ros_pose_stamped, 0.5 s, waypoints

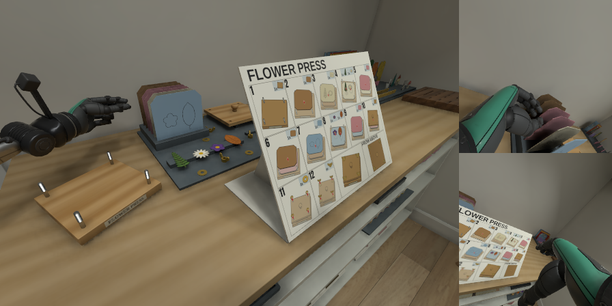R 451 -341 337, 43 0 -90, 90 0 43, 96, tips 15 -12 123, 21 106 124, 4 106 125, -13 107 122, -28 104 102. L 797 280 132, 59 -81 -9, -81 -59 -3, 7, tips 15 -36 124, 24 -57 125, 6 -57 125, -10 -40 66, -21 -39 59. Base. Head -1 13. Camera 238 -1 319, 85 -1 -52, -1 -100 0
right_pose: {position: {x: 0.4505, y: -0.3407, z: 0.3372}, orientation: {x: 0.691, y: 0.689, z: 0.153, w: 0.155}}
right_gripper: {position: 0.0960}
right_thumb: {thumb_x: 0.0149, thumb_y: -0.0120, thumb_z: 0.1231}
right_index: {index_x: 0.0211, index_y: 0.1056, index_z: 0.1242}
right_middle: {middle_x: 0.0039, middle_y: 0.1063, middle_z: 0.1253}
right_ring: {ring_x: -0.0125, ring_y: 0.1067, ring_z: 0.1216}
right_little: {little_x: -0.0281, little_y: 0.1044, little_z: 0.1022}
left_pose: {position: {x: 0.7971, y: 0.2796, z: 0.1325}, orientation: {x: 0.654, y: -0.344, z: 0.604, w: 0.298}}
left_gripper: {position: 0.0066}
left_thumb: {thumb_x: 0.0152, thumb_y: -0.0357, thumb_z: 0.1243}
left_index: {index_x: 0.0236, index_y: -0.0571, index_z: 0.1249}
left_middle: {middle_x: 0.0059, middle_y: -0.0575, middle_z: 0.1254}
left_ring: {ring_x: -0.0099, ring_y: -0.0403, ring_z: 0.0658}
left_little: {little_x: -0.0209, little_y: -0.0387, little_z: 0.0595}
base: {forward: 0.0000, left: 0.0000, turn_left: 0.000}
head: {pan: -0.013, tilt: 0.225}

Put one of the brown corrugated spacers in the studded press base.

right_pose: {position: {x: 0.4500, y: -0.3409, z: 0.3373}, orientation: {x: 0.691, y: 0.689, z: 0.153, w: 0.155}}
left_pose: {position: {x: 0.8524, y: 0.2808, z: 0.0988}, orientation: {x: 0.634, y: -0.310, z: 0.636, w: 0.310}}
left_gripper: {position: 0.0072}
left_thumb: {thumb_x: 0.0152, thumb_y: -0.0357, thumb_z: 0.1245}
left_index: {index_x: 0.0239, index_y: -0.0579, index_z: 0.1249}
left_middle: {middle_x: 0.0059, middle_y: -0.0580, middle_z: 0.1256}
left_ring: {ring_x: -0.0101, ring_y: -0.0406, ring_z: 0.0663}
left_little: {little_x: -0.0206, little_y: -0.0387, little_z: 0.0595}
